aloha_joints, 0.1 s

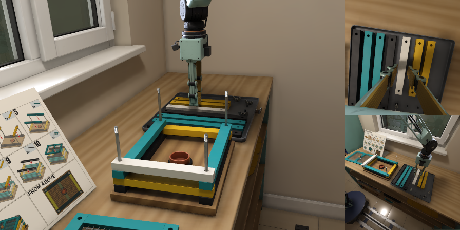R joints 27 64 65 0 50 -56, 921 -446 66, 0 0 -100, 49 -87 0, 38. Torso joints 252. Base. Camera 31 433 492, 71 -60 -37, -66 -75 -5
[0.464, 1.124, 1.141, 0.000, 0.874, -0.976, 0.22, 0.252, 0.000, 0.000, 0.000]

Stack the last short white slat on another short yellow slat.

[0.464, 1.138, 1.141, 0.000, 0.859, -0.968, 0.22, 0.252, 0.000, 0.000, 0.000]
